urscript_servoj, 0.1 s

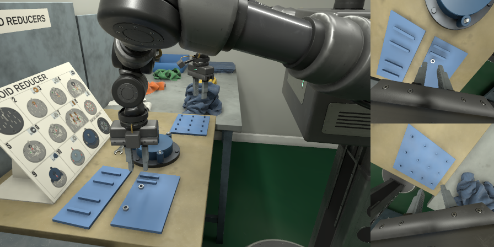R joints 116 40 -118 127 -69 9 -53, 430 -270 967, 0 0 -100, 73 -68 0, 42. L joints 110 23 -123 104 -61 12 -90, 524 202 927, 0 0 -100, -98 -22 0, 26. Torso joints 721. Base. Camera 300 713 1306, 17 -89 -43, -98 -19 0
servoj([2.0233, 0.6937, -2.0651, 2.2238, -1.2107, 0.1598, -0.9191]) # right
rq_move(159) # right
servoj([1.9202, 0.4091, -2.1534, 1.8066, -1.0713, 0.2125, -1.5631]) # left
rq_move(195) # left
set_torso([0.721])
set_base([0.000, 0.000, 0.0000])

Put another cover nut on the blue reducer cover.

servoj([2.0231, 0.6939, -2.0655, 2.2231, -1.2110, 0.1597, -0.9202]) # right
rq_move(157) # right
servoj([1.8857, 0.5331, -2.1777, 1.7926, -1.0892, 0.1679, -1.4150]) # left
set_base([0.000, 0.000, 0.0005])
